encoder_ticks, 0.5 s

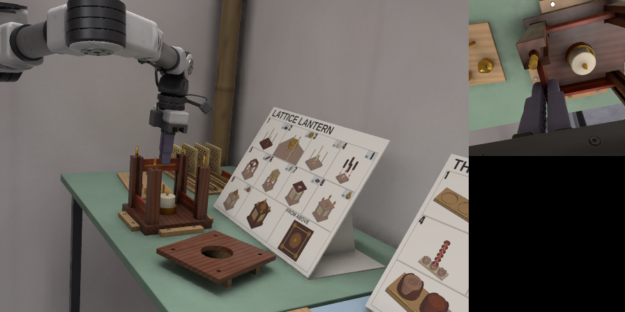R joints 74 103 -95 127 -79 80 50, 605 -72 133, -6 0 -100, 2 -100 0, 5. Torso joints 666. Base. Camera 160 -1197 420, 48 85 -22, 88 -47 9
2886,3223,965,3489,1145,2963,2617,5,666,0,0,2048

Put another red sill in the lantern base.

2866,3171,858,3490,1029,2900,2643,0,666,0,0,2048
